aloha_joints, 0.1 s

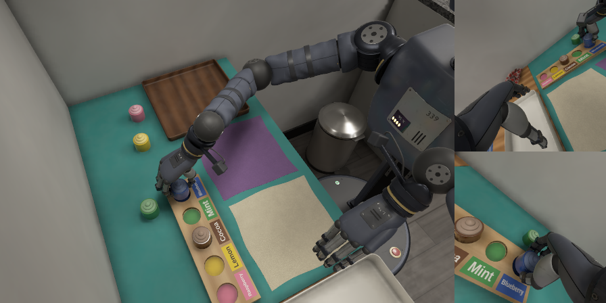R joints 64 32 -54 82 40 -78 40, 683 -200 58, 0 0 -100, 100 -4 0, 42, tips 15 18 124, 21 75 125, 4 75 125, -12 69 122, -27 71 110. L joints 99 47 -74 129 72 -97 78, 456 142 219, 0 0 -100, -100 0 0, 96, tips 15 12 123, 21 -106 124, 4 -106 125, -13 -107 122, -28 -104 102. Torso joints 591. Base. Camera 768 231 837, -27 -50 -82, -88 47 0
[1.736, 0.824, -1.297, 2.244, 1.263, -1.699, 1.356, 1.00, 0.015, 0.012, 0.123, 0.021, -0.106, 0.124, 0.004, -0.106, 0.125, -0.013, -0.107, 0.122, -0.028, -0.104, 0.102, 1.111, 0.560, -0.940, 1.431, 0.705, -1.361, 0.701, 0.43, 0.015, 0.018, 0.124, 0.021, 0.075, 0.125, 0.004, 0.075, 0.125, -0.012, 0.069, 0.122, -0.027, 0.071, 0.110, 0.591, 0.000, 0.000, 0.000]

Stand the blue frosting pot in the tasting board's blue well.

[1.736, 0.825, -1.297, 2.245, 1.263, -1.699, 1.356, 1.00, 0.015, 0.012, 0.123, 0.021, -0.106, 0.124, 0.004, -0.106, 0.125, -0.013, -0.107, 0.122, -0.028, -0.104, 0.102, 1.108, 0.561, -0.940, 1.435, 0.702, -1.361, 0.704, 0.28, 0.015, 0.029, 0.123, 0.021, 0.067, 0.125, 0.004, 0.072, 0.125, -0.013, 0.069, 0.122, -0.027, 0.072, 0.110, 0.591, 0.000, 0.000, 0.000]
